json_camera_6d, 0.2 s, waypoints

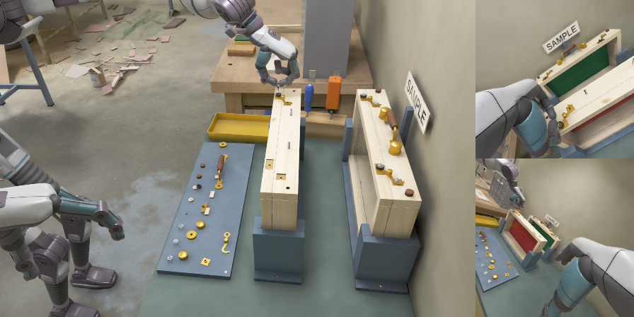R -253 134 564, 33 67 67, 88 -48 4, 119, tips 21 -14 152, 30 130 154, 6 130 155. L 118 -210 1072, 6 78 62, -99 -4 15, 0, tips 24 -45 133, 27 -68 135, 9 -55 83. Base. Camera 783, -6 -78 -62
{"right": {"position": [-0.253, 0.134, 0.564], "rotation": [-0.349, -0.569, 0.745, 0.876, -0.480, 0.044], "gripper": 0.119, "thumb": [0.021, -0.014, 0.152], "index": [0.030, 0.130, 0.154], "middle": [0.006, 0.130, 0.155]}, "left": {"position": [0.118, -0.210, 1.072], "rotation": [-0.147, 0.620, -0.770, -0.987, -0.042, 0.155], "gripper": 0.000, "thumb": [0.024, -0.045, 0.133], "index": [0.027, -0.068, 0.135], "middle": [0.009, -0.055, 0.083]}, "base": [0.000, 0.000, 0.000]}

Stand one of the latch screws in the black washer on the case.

{"right": {"position": [-0.253, 0.135, 0.564], "rotation": [-0.349, -0.569, 0.745, 0.876, -0.480, 0.044], "gripper": 0.119, "thumb": [0.021, -0.014, 0.152], "index": [0.030, 0.130, 0.154], "middle": [0.006, 0.130, 0.155]}, "left": {"position": [0.118, -0.208, 1.074], "rotation": [-0.146, 0.619, -0.772, -0.987, -0.042, 0.153], "gripper": 0.000, "thumb": [0.024, -0.049, 0.132], "index": [0.027, -0.066, 0.134], "middle": [0.009, -0.055, 0.083]}, "base": [0.000, 0.000, 0.000]}
